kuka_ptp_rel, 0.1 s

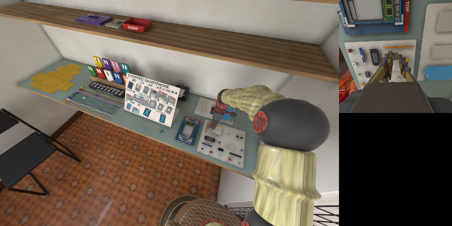R joints -21 19 27 86 0 48 -77, 593 218 868, 0 0 -100, 99 15 0, 17. Torso joints 126. Camera 42 233 1610, 52 31 -79, 52 -86 0

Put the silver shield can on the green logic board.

PTP_REL {A1 -2.19, A2 0.58, A3 -0.23, A4 -0.74, A5 -0.02, A6 0.38, A7 2.21}
GRIP(14.0)
